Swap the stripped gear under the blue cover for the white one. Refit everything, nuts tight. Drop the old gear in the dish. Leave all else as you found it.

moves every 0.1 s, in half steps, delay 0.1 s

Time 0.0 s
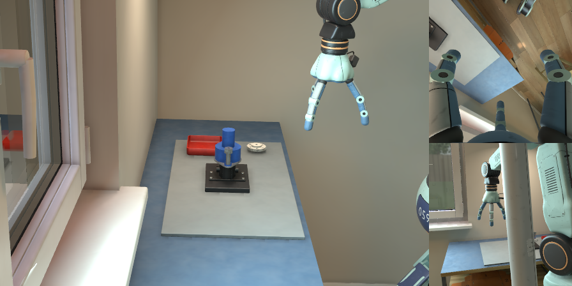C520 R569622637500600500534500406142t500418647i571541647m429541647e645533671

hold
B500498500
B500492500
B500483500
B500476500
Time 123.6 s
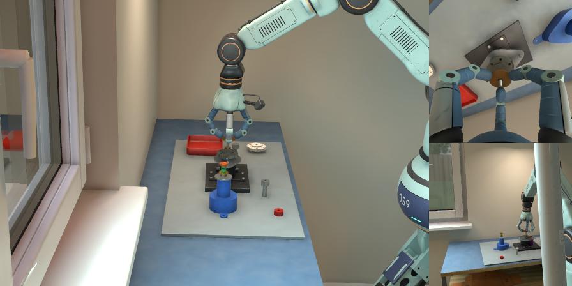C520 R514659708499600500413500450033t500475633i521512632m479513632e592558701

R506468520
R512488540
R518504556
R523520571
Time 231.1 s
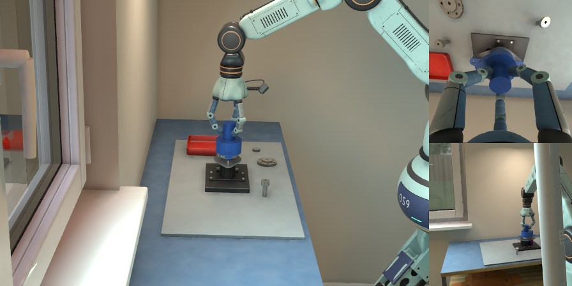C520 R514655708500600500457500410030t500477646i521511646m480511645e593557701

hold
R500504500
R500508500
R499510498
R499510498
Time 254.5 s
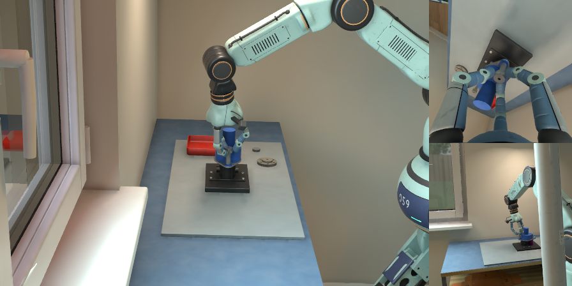C520 R514664695510597524401513492022t500479646i516509646m485509646e584568690

R504498499500382500500t500504500i497499500m504498500
R506500501500384500500t500504500i497499500m504498500
R504500502500394500500t500504500i496498500
R501500502500432500500t500504500i501500500m500500501
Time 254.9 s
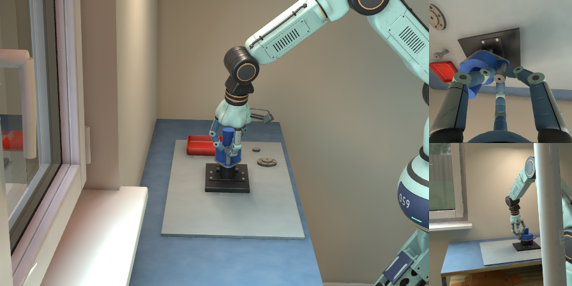C520 R514664695486597522450512414020t500481646i516510646m485508647e595556690

R500500500500482500500t500502499i498498499m503499499
R497500499500544500500t500504498i494496497m508496496
R496500498500592500500t500507497i489494495m512494494
R496500498500612500500m510494495
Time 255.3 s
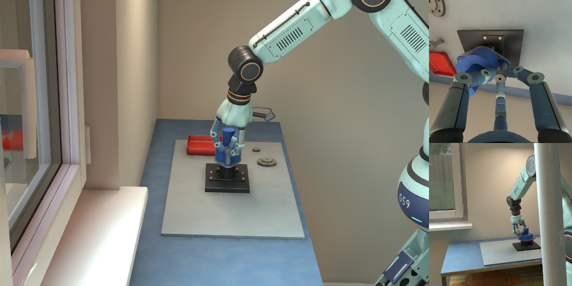C520 R514664695492597524431512429018t500482646i516508646m487508646e593559689

R494500499500616500500t500507497i489496495m510494495
R496500501500616500500
R496500501500608500500t500505498i492498497m508495496
R497500499500566500500t500502499i497499499m503498499
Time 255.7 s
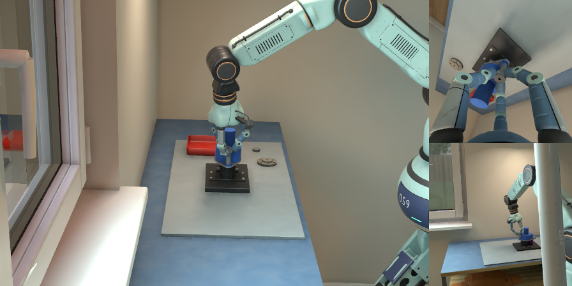C520 R514664695514597522401513504017t500482646i515507646m487508646e584568690

R500500500500518500500t500499500i501500500m499501500
R502500499500456500500t500497500i503502500m498502500
R503500498500408500500t500495500i504502500m496502500
R504500499500386500500
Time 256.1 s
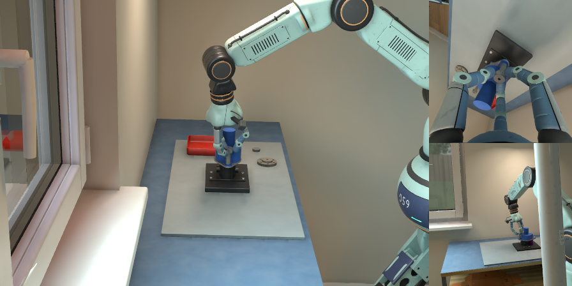C520 R514664695508597524403513481023t500479646i517509646m484509647e586566689

R504498499500384500500t500505500i496499501m504498500
R504498499500382500500t500505500i496499501
R506500501500392500500t500505500i496499500
R503500501500432500500t500502499i498499499m502498499
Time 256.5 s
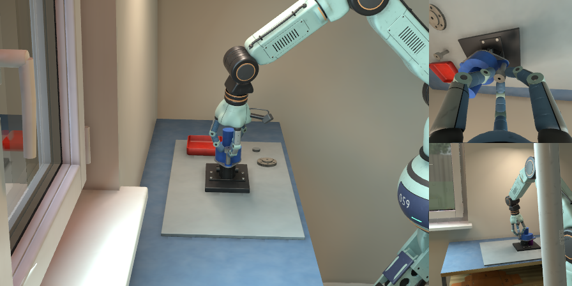C520 R514664695487597522450513414020t500482647i515509647m485508648e595556690

R500500500500484500500t500504498i494496497m507496496
R497500499500544500500t500506497i491493495m511495494
R496500498500592500500t500505498i493494496m509497495
R496500498500612500500
